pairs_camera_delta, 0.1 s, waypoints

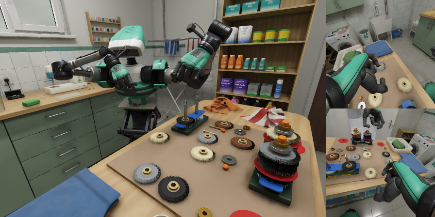R -146 -96 785, 42 79 44, 34 31 -89, 23, tips 16 20 106, 17 73 108, 6 43 74, -10 40 66, -22 39 60. L 59 -95 586, -30 77 56, 63 -28 72, 24, tips 17 -20 106, 17 -74 108, 6 -44 74, -10 -40 66, -21 -39 60. Base. Camera 413, -3 -94 -35

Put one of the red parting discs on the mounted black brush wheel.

R: position x=+0 y=+1 z=+0 rotation rx=-0.1 ry=-0.4 rz=-0.1 grip=+1 thumb thumb_x=+0 thumb_y=+0 thumb_z=+0 middle middle_x=+0 middle_y=+0 middle_z=+0 ring ring_x=+0 ring_y=+0 ring_z=+0 little little_x=+0 little_y=+0 little_z=+0 | L: position x=+76 y=-4 z=+3 rotation rx=-0.5 ry=-16.5 rz=-6.1 grip=+1 index index_x=+0 index_y=+0 index_z=+0 middle middle_x=+0 middle_y=+0 middle_z=+0 ring ring_x=+0 ring_y=+0 ring_z=+0 little little_x=+0 little_y=+0 little_z=+0 | base forward=+0 left=+0 turn_left=-0.1
